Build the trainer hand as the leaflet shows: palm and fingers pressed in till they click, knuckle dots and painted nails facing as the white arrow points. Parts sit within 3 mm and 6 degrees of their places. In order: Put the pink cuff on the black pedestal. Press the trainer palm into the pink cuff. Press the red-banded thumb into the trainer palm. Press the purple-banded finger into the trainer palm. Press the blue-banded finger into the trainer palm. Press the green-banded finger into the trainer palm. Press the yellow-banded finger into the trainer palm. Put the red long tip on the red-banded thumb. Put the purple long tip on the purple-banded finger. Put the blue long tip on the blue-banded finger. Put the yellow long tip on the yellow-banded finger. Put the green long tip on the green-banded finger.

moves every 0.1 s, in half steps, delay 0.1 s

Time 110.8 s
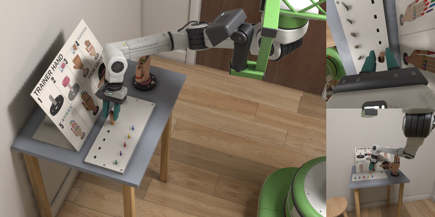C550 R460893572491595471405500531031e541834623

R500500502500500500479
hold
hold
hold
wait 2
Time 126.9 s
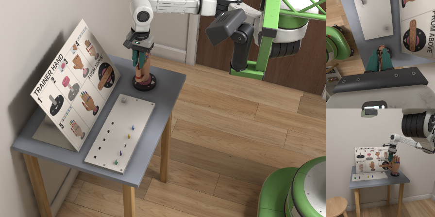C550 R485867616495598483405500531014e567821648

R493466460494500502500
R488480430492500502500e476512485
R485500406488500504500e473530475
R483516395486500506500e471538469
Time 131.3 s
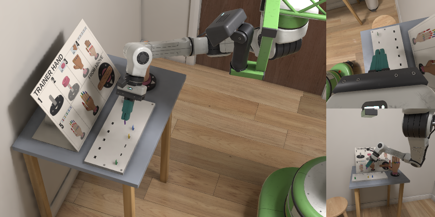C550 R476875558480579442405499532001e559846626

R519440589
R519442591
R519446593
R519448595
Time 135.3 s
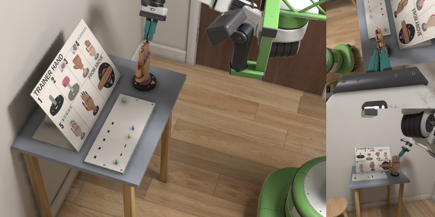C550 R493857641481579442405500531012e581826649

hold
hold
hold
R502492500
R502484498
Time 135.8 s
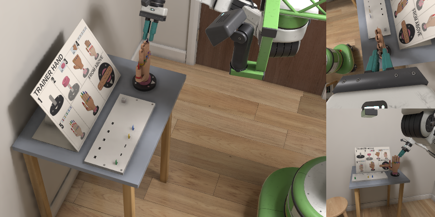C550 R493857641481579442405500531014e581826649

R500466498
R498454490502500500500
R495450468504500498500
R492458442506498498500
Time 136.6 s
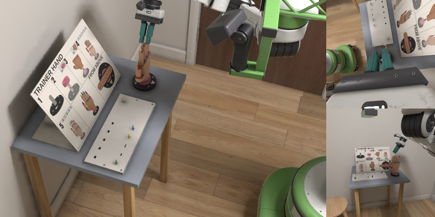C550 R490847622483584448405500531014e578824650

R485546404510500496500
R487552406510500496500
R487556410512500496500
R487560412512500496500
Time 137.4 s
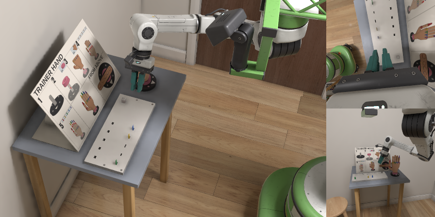C550 R484871584488592462405501531014e565834639

R490580430510500498500
R490584438510500498500
R491582450508500498500
R495578466504500498500
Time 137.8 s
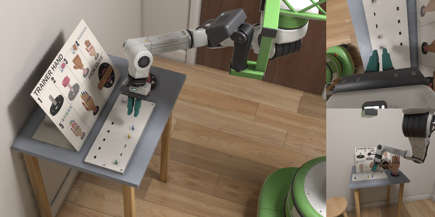C550 R481889569490595469405500531014e558840631

R498562484502500500500
R500544494
R500526500
R500516500
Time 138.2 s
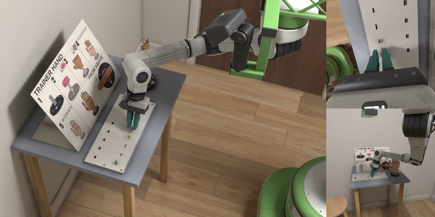C550 R481901566490595470405500531014e557844627

hold
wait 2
R502500500500500500486
hold
hold
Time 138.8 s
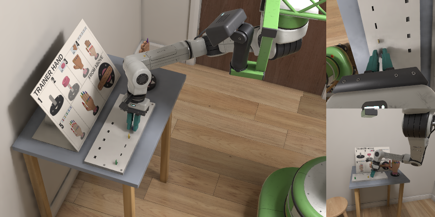C550 R481902566490595470405500531014e558845626

hold
hold
hold
hold
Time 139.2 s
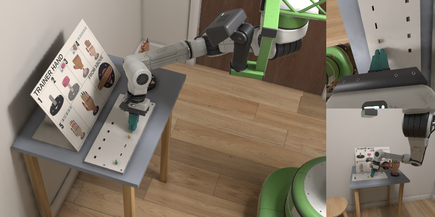C550 R481902566490595470405500531002e558845626

hold
hold
hold
R500492500e500502498
R500482500e498498500
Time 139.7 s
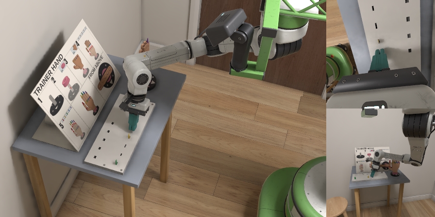C550 R481902566490595470405500531002e558845626

R500464502e496490506
R500446508
R503428528
R509416548
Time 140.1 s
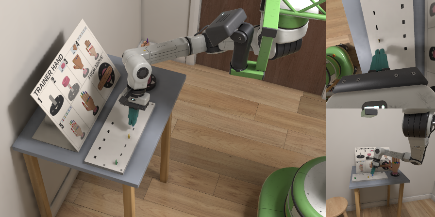C550 R481894567490595470405500531002e557843628

R510410564
R510412570e517460541
R510418578e521462539
R512422582e523460539
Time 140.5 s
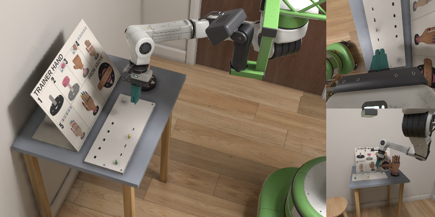C550 R483875581490595470405500531002e560835636

R514424582e523456539
R513424584e523456535
R513428586
R513432588
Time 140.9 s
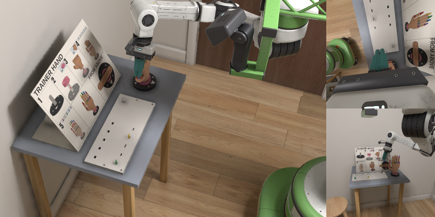C550 R486859599490595470405500531002e565826644

R513434590
R513436592
R515442594e525446529
R513452592e527444527
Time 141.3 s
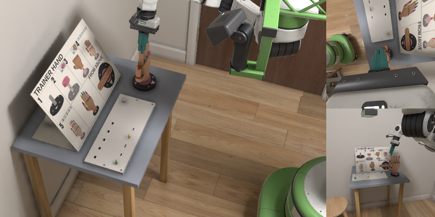C550 R488846618490595470405500531002e571816651

R512478578e523460519
R508504556e518486509
R505526532
R502534512
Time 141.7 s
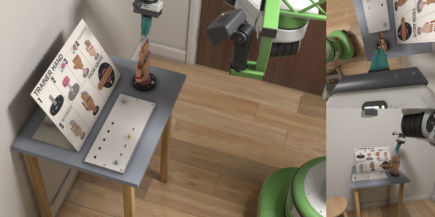C550 R491842633490595470405500531002e575808655

R500530502
R500518500
R500508500
hold
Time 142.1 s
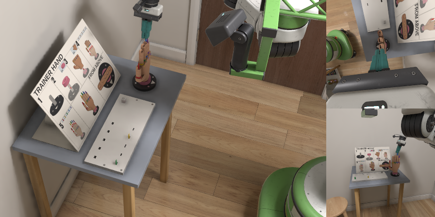C550 R491848634490595470405500531002e577811654

hold
hold
R502506498
R502514498
R498514500
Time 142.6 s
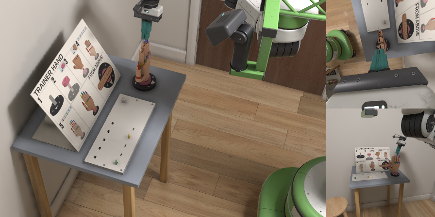C550 R491849633490595470405500531002e577812654

R496508502
R498510500
R500512500
R500510500
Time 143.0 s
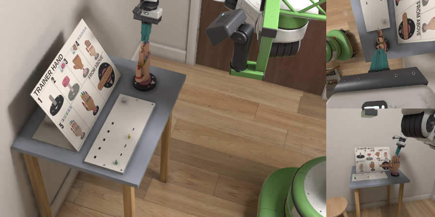C550 R490852634490595470405500531002e577813654

hold
hold
hold
R500504500
R502508498500500500513
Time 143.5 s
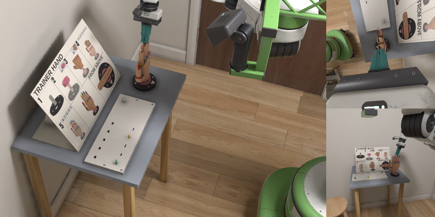C550 R490853634490595470405500531002e577814653

hold
hold
hold
hold
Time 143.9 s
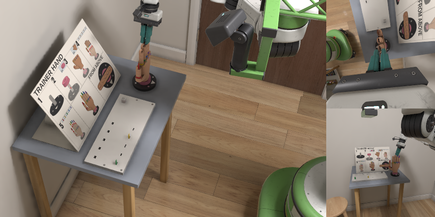C550 R490854633490595470405500531013e577814653

hold
hold
hold
R500492500
R500482500
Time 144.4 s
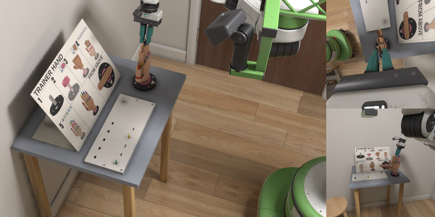C550 R490854633490595470405500531015e577814653

R498468494
R497464482
R491478452498500500500
R488498422
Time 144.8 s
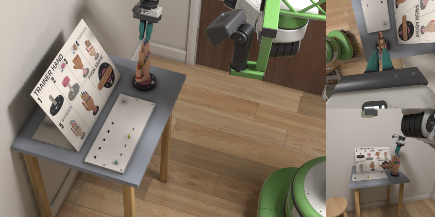C550 R490848631490595470405500531015e576811654

R485522402496500502500
R483536395496500502500e471542475
R483548395496500502500
R481552395496500502500
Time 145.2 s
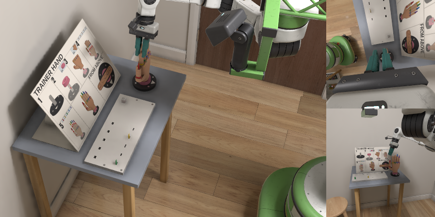C550 R487853610490594468405500531015e571816651

R483554397496500502500
R483556399494500502500
R485560402
R485562404496500502500
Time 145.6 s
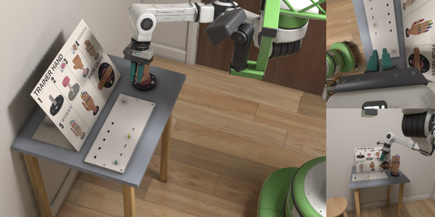C550 R483865589489593465405500531015e564825644

R485566404496500502500e469548455
R485568408494500502500e471550451
R485572410e475546451
R487576416496500502500
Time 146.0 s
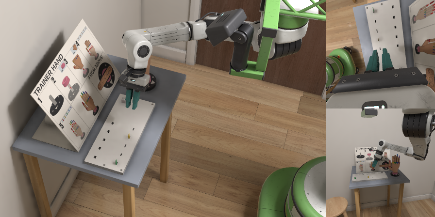C550 R480879569488592462405501531015e557834635

R490580430
R493580450498500502500
R495566472
R498550490
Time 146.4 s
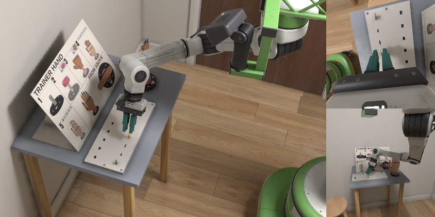C550 R478896556488591460405501531015e554842626

R500530500
R500518502
R500508502
hold
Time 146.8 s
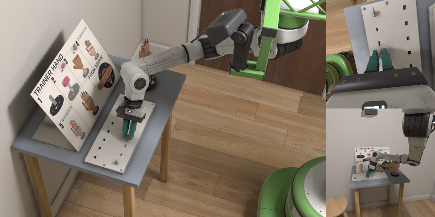C550 R477902555487591460405500531015e554845623

hold
hold
R500500500500500500486
hold
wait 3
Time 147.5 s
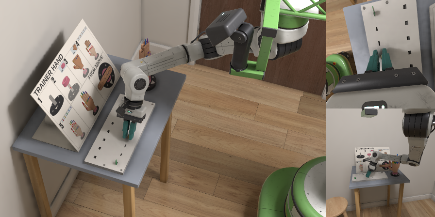C550 R477902555487591460405500531008e554845623

hold
hold
hold
R500492500
R500482500
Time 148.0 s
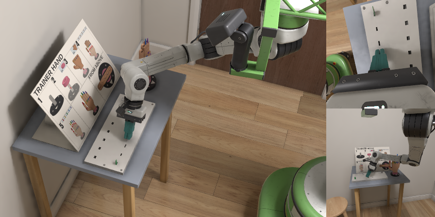C550 R477902555487591460405500531002e554845623

R502464502
R502448508
R503428526e503478526
R507416546
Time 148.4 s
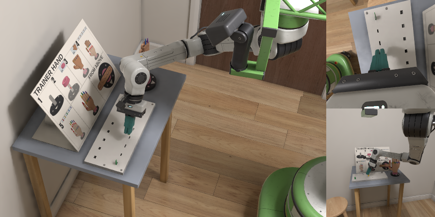C550 R478893557487591460405500531002e554843625

R510412564
R510414572
R512418576
R512422578
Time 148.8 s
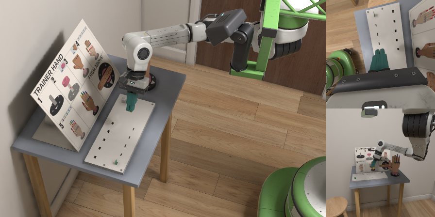C550 R479875570487591460405500531002e557836634

R514424582
R511426586e527464535
R511428586
R513432586
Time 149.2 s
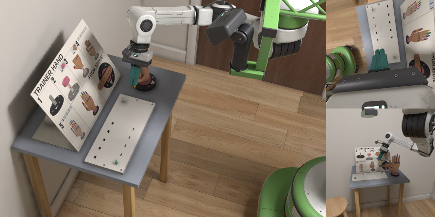C550 R482859588487591460405500531002e562827643

R513434590
R513438592
R513444594
R513454592
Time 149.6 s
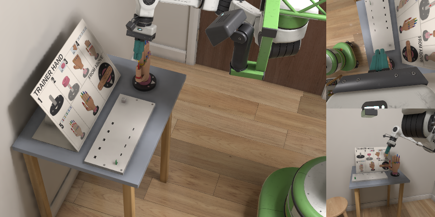C550 R485846607487591460405500531002e568818649

R512480576
R508506554
R505526528
R502534510
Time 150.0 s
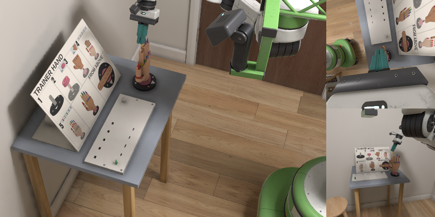C550 R487843621487591460405500531002e573814652

R500528500
R500518500
hold
R500504500500502500500
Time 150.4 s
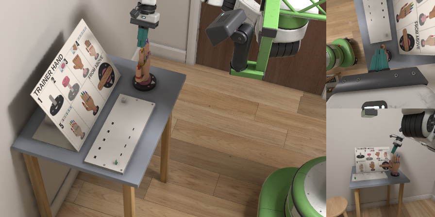C550 R487848622487591460405500531002e574816652

hold
hold
hold
R500506500
R500512500
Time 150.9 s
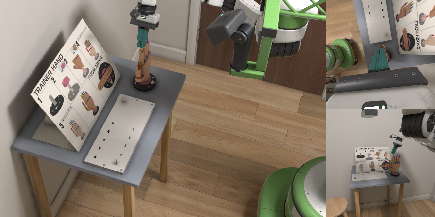C550 R487849622487591460405500531002e574817652

R498512500
R496508502
R496510502
R498512500
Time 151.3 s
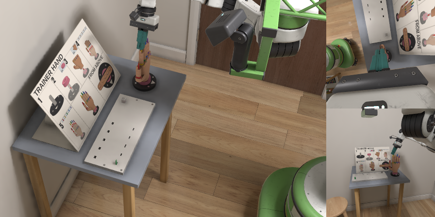C550 R486851622487591460405500531002e574818651

R500508500
hold
R500500500
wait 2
R500504500
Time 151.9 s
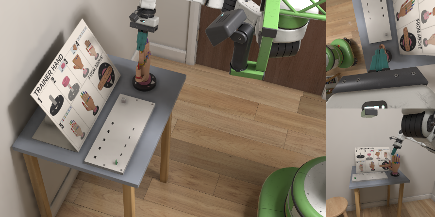C550 R486853622487591460405500531002e574818651

R502508500500500500513
R502508500
hold
hold
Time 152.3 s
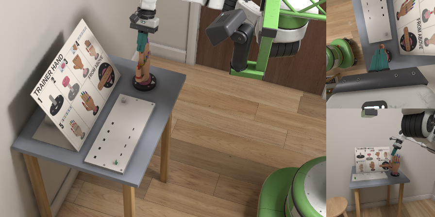C550 R487854622487591460405500531002e574819651

hold
hold
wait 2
R500492500e498504498
R500484498
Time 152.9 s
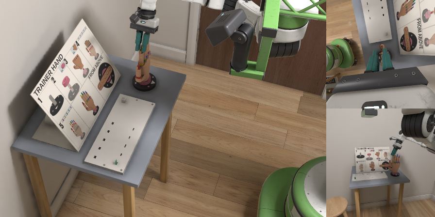C550 R487854622487591460405500531015e575819651

R498472494
R496464486
R491472460498500502500
R486488430496500502500
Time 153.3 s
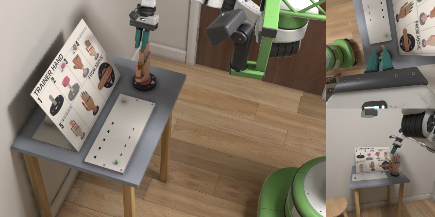C550 R486849621487591460405500531015e573818651

R483508405494498502500
R481520397494500502500
R481530395492500502500
R481536397492500504500
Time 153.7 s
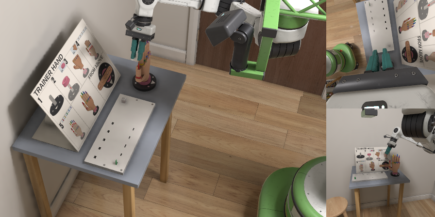C550 R483850603486589457405500531015e568821648

R481540399492500504500
R481542397492500504500e469544461
R479542399492500502500e469544457
R481544399492500504500
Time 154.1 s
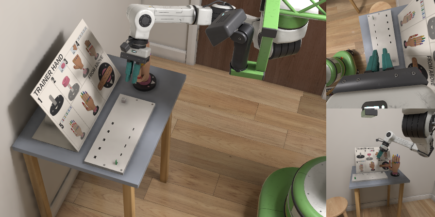C550 R479858582484586452405500531015e561829641

R481546401492500504500
R481548403490500504500
R481550405490500504500
R483552405492500504500
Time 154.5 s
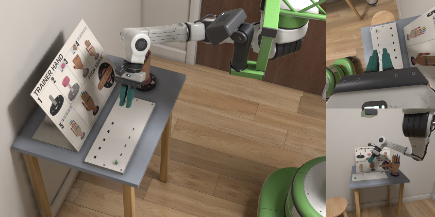C550 R474868561483583447405500531015e555837632

R483554405492500502500
R483558409494500502500
R483562411494500504500e482538441
R484566417494502504500
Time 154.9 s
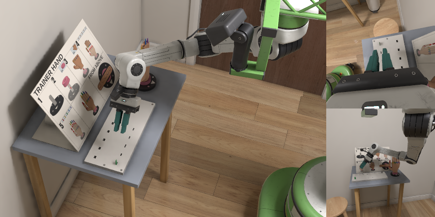C550 R471879541482580442405501531015e549843621

R488570436494502504500
R491570456
R495558478498500502500
R498544492
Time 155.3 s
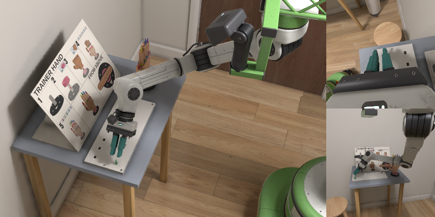C550 R468894527480577439405500531015e547850610

R500528502
R500516502
R500506502
hold
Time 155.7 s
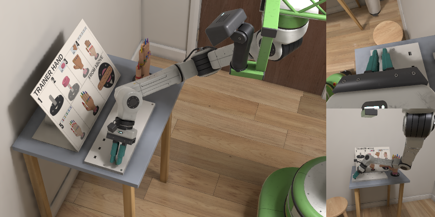C550 R468901526480576439405500531015e548853608

hold
hold
R500500500500500500486
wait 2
R500498500
hold
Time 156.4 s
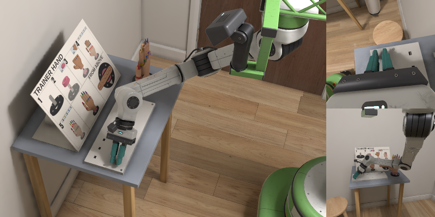C550 R468901526480577439405500531013e548853608

hold
hold
hold
hold
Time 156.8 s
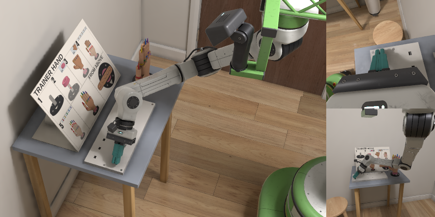C550 R468901526480577439405500531002e548853608

hold
R500494500
R500484502
R500468504
